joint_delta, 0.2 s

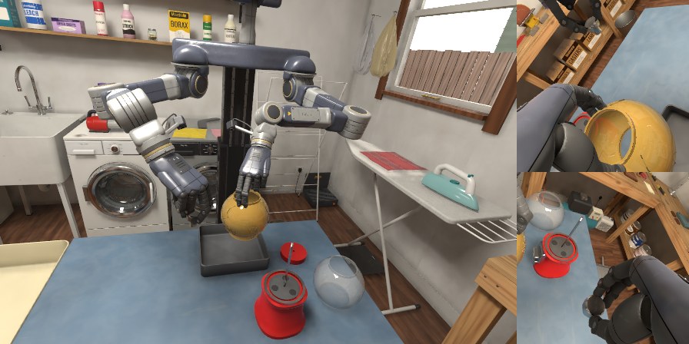R joints 43 84 -78 61 102 -67 -40, 644 -220 1134, 0 1 -100, 60 80 0, 18, tips 15 31 124, 24 67 125, 6 61 125, -10 43 56, -22 42 51. L joints 14 80 -88 97 48 -72 58, 500 -64 1090, 0 0 -100, -88 47 0, 72, tips 16 -5 124, 24 -92 125, 6 -92 125, -10 -43 56, -22 -42 51. Torso joints 716. Base. Camera 1120 -219 1468, -87 25 -43, 24 97 9

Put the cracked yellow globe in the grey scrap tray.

R500500500499500500500485t503517495i498488497m500497499r500500500l501499500 L480448453529421495568486t501476499i499512500m500511499r500500500l501501501 B500500500
